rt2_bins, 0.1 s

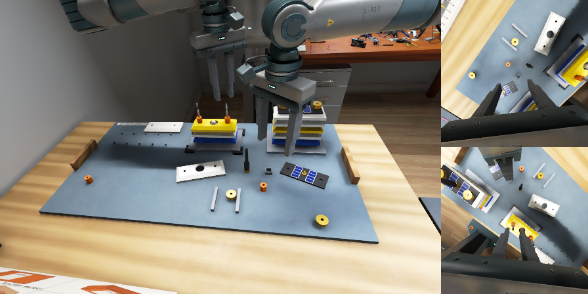R 473 -122 1046, 0 1 -100, 51 -86 -1, 28. L 612 20 989, 0 -1 -100, -67 -74 0, 73. Base. Camera 1049 -15 1344, -75 -17 -64, -15 98 -9

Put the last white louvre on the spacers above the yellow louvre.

0 136 114 125 130 128 130 193 128 118 128 128 128 121 110 128 128 128
